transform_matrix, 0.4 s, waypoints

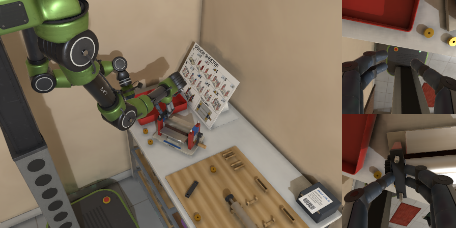R 502 -8 136, 0 0 -100, 42 -91 0, 13, tips 0 -15 144, 12 15 146, -12 15 146. L 379 121 132, 0 0 -100, 1 -100 0, 37, tips 0 28 146, 12 -26 147, -12 -27 147. Base. Camera -94 -996 1223, 39 61 -69, 84 -55 0
right matrix: 0.908 0.419 0.001 0.502 0.419 -0.908 0.000 -0.008 0.001 0.000 -1.000 0.136; gripper: 0.013; thumb: 0.000 -0.015 0.144; index: 0.012 0.015 0.146; middle: -0.012 0.015 0.146
left matrix: 1.000 0.005 -0.001 0.379 0.005 -1.000 0.004 0.121 -0.001 -0.004 -1.000 0.132; gripper: 0.037; thumb: 0.000 0.028 0.146; index: 0.012 -0.026 0.147; middle: -0.012 -0.027 0.147
base: 0.000 0.000 0.000

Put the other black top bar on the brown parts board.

right matrix: 0.909 0.418 0.004 0.501 0.418 -0.909 0.001 -0.010 0.004 0.001 -1.000 0.174; gripper: 0.000; thumb: 0.000 -0.003 0.139; index: 0.012 0.004 0.142; middle: -0.012 0.007 0.142
left matrix: 1.000 0.005 -0.001 0.379 0.005 -1.000 0.005 0.120 -0.001 -0.005 -1.000 0.132; gripper: 0.038; index: 0.012 -0.027 0.147; middle: -0.012 -0.026 0.147
base: 0.000 0.000 0.001
